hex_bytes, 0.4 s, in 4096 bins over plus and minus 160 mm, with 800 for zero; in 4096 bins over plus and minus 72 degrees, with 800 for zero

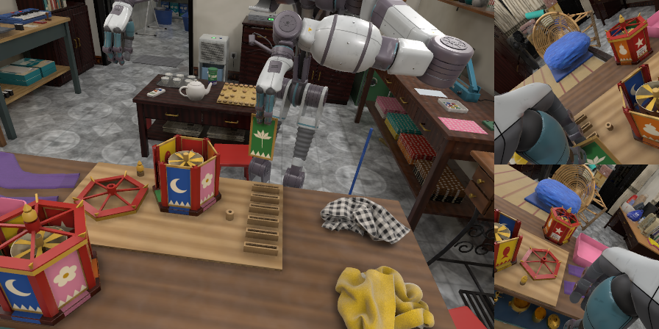R -394 349 1154, 0 100 0, -27 0 -96, 26, tips 22 35 153, 30 82 155, 6 81 154. L 84 410 893, 0 100 0, 21 0 98, 0, tips 21 -46 153, 30 -65 155, 6 -68 154. Camera 694, 5 54 84, 100 -8 0

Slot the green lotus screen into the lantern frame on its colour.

7FF7FF800800800800C81800800800800800800800800800CC757157A807805A17FFF800800800800800800800800800
